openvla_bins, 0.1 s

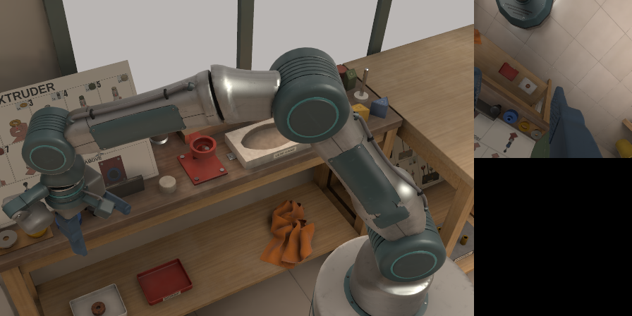R -275 153 1003, -2 72 69, -64 53 -56, 90. Base. Camera 1049, 2 -72 -69

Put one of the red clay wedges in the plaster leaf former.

127 127 130 128 128 128 255 141 124 128
